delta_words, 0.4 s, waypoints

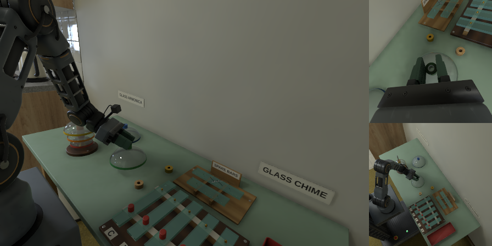R -179 330 607, 86 50 -6, -7 0 -100, 25. Camera 439, 3 36 93, 100 -8 0

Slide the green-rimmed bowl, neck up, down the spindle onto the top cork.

R left 73 up 120 away 33 ccw 4 close 25
